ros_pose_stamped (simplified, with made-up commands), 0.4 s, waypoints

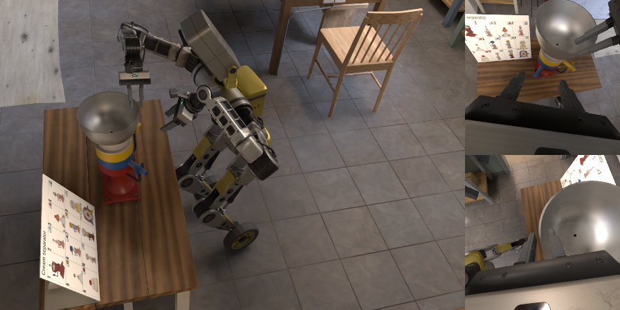R 401 -22 472, 21 56 -80, 96 -28 5, 26. L 350 133 506, 54 -40 -74, -59 -81 1, 68. Base. Camera 802 1161 1643, -39 -53 -76, -86 50 9
right_pose: {position: {x: 0.4012, y: -0.0220, z: 0.4723}, orientation: {x: -0.756, y: -0.574, z: -0.266, w: 0.168}}
right_gripper: {position: 0.0256}
left_pose: {position: {x: 0.3500, y: 0.1327, z: 0.5057}, orientation: {x: 0.888, y: -0.288, z: 0.339, w: 0.113}}
left_gripper: {position: 0.0678}
base: {forward: 0.0000, left: 0.0000, turn_left: 0.000}

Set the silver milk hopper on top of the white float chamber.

right_pose: {position: {x: 0.4139, y: -0.0784, z: 0.4974}, orientation: {x: -0.812, y: -0.485, z: -0.289, w: 0.147}}
right_gripper: {position: 0.0593}
left_pose: {position: {x: 0.3501, y: 0.1326, z: 0.5060}, orientation: {x: 0.888, y: -0.288, z: 0.339, w: 0.113}}
left_gripper: {position: 0.0701}
base: {forward: -0.0001, left: 0.0000, turn_left: 0.000}
